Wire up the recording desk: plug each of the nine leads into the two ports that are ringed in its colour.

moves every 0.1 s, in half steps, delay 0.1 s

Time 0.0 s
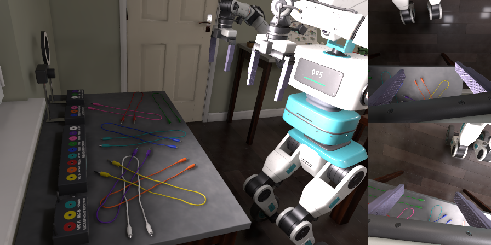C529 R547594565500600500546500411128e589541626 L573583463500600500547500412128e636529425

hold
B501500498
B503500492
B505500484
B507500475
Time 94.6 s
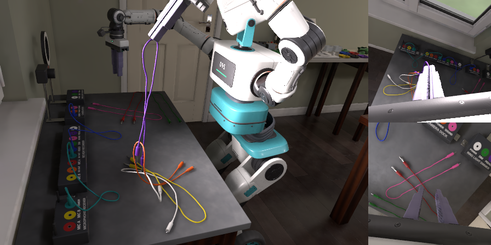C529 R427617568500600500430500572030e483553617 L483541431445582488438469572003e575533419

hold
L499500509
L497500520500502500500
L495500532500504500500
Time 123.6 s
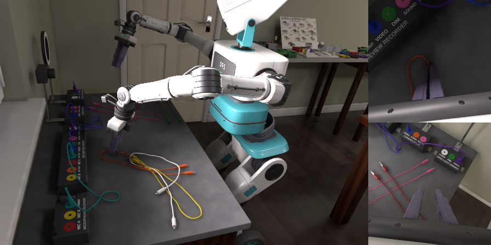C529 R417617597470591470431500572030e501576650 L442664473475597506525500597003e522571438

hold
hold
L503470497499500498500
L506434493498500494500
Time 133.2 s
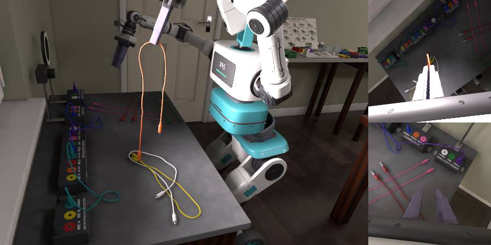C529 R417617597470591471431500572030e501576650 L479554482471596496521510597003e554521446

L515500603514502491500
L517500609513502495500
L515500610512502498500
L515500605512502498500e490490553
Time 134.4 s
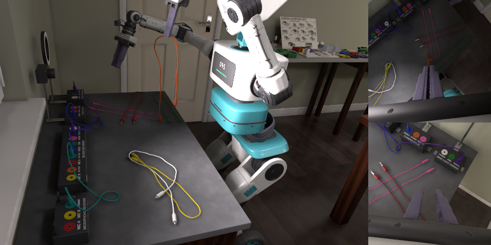C529 R417617597470591470431500572030e501576650 L486562533479597515522490597003e545521467

L493594469497498499500e494512455
L490586450496498500500e497512456
L487570435493498498500e498514454
L482552417493498498500e500514449
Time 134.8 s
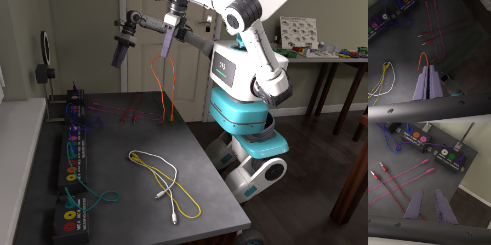C529 R417617597470591470431500572030e501576650 L484582525479597512521492598003e544524457

L481538403491498499500e508514446
L480526392491498499500e512516445
L477520387489498500500e514516446
L478518382489498500500e515516448
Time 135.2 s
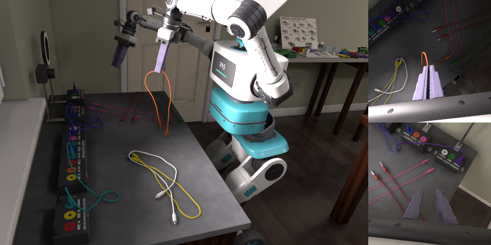C529 R417617597470591470431500572030e501576650 L479589503480598506519498598003e547527444

L478516382489498500500
L476520383491498499500
L477528385491498499500
L477544391492500496500
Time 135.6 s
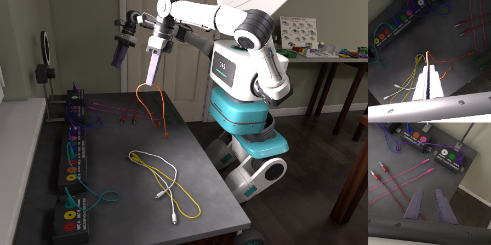C529 R417617597470591470431500572030e501576650 L475594477481598499518504598003e549533433

L479560397493500494500
L480578401495498491500e491538469
L481588407498500490500e484542474
L482594415500500489500
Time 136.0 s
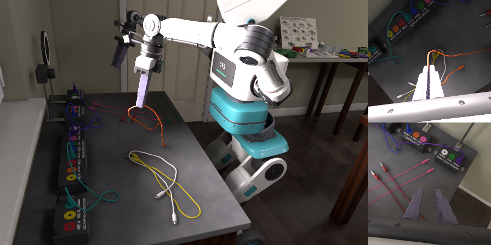C529 R417617597470591470431500572030e501576650 L470609454486599496518507598003e547542425

L483600419502500489500
L484602423502500489500
L486604426503500490500
L486604433504500492500
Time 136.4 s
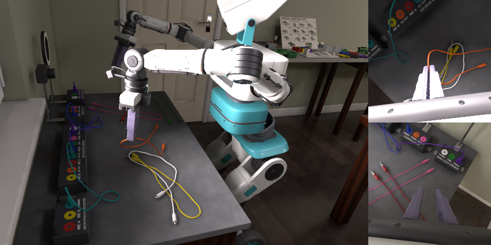C529 R417617597470591470431500572030e501576650 L467631436496600498519503598003e541556421

L487604436502500495500
L488594445
L490576455500500500523e487556494
L493552470
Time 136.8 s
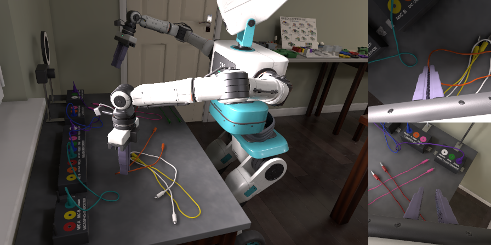C529 R417617597470591470431500572030e501576650 L464653423500600500519500598003e537569419

L496534482
L497514492
hold
hold
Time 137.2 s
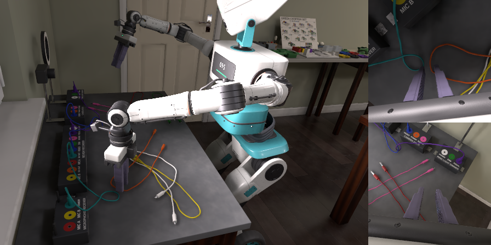C529 R417617597470591470431500572030e501576650 L464660419500600500519500598026e536573419

hold
hold
hold
L500480500500500500504
L501458502
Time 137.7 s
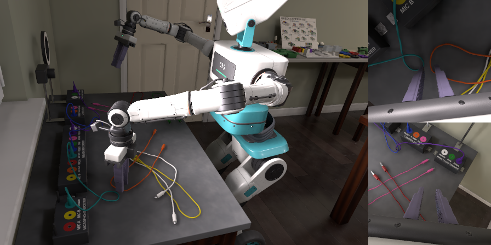C529 R417617597470591470431500572030e501576650 L464658419500600500519500598026e537572419

L504440516499494498500
L506432534500486494500
L512440572498468484500
L516456607499450475500
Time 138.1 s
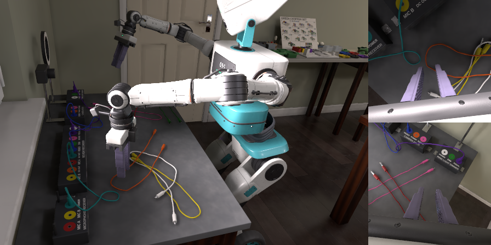C529 R417617597470591471431500572030e501576650 L465644428505600500506500600030e535565422

L520472623502442471500
L522480624505440473500
L522488624507438474500e465498549
L520492625512438474500e470502541
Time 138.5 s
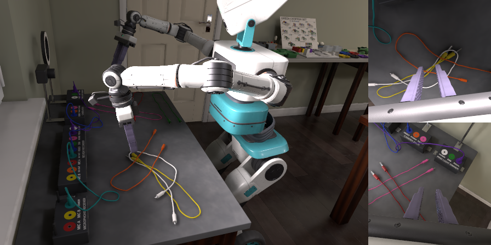C529 R417617597470591471431500572030e501576650 L469639455524597510461500592030e526563434

L520496625516438475500
L522502624519438476500
L522508624520438480500
L520510625522438483500
